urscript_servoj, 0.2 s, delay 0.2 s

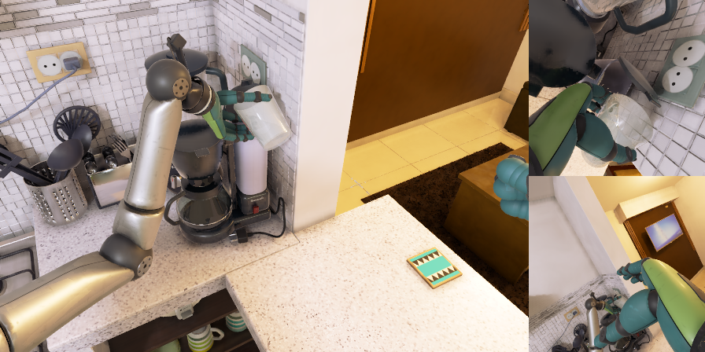R joints 77 33 -8 107 -82 68 -112, 417 -119 612, -21 96 -18, 87 27 40, 96, tips 15 -12 123, 21 106 124, 4 106 125, -13 107 122, -28 104 102. L joints 61 26 8 90 19 -107 135, 676 438 348, 94 -28 -21, 3 -52 85, 73, tips 15 -1 125, 21 -90 126, 4 -88 125, -13 -86 122, -27 -84 110. Camera 271 -150 767, 45 62 -64, 81 -59 0
servoj([1.3365, 0.5831, -0.1376, 1.8736, -1.4230, 1.1915, -1.9586]) # right
rq_move(0) # right
set_thumb([0.015, -0.012, 0.123]) # right
set_index([0.021, 0.106, 0.124]) # right
set_middle([0.004, 0.106, 0.125]) # right
set_ring([-0.013, 0.107, 0.122]) # right
set_little([-0.028, 0.104, 0.102]) # right
servoj([1.0611, 0.4479, 0.1327, 1.5761, 0.3232, -1.8614, 2.3641]) # left
rq_move(62) # left
set_thumb([0.015, -0.001, 0.125]) # left
set_index([0.021, -0.090, 0.126]) # left
set_middle([0.004, -0.088, 0.125]) # left
set_ring([-0.013, -0.086, 0.122]) # left
set_little([-0.027, -0.084, 0.110]) # left

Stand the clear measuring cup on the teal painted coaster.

servoj([1.0134, 0.5016, -0.0218, 1.6684, 0.2091, -1.7933, 2.2777]) # left
rq_move(100) # left
set_thumb([0.015, -0.031, 0.124]) # left
set_index([0.021, -0.070, 0.125]) # left
set_middle([0.005, -0.078, 0.124]) # left
set_ring([-0.013, -0.081, 0.122]) # left
set_little([-0.027, -0.085, 0.110]) # left
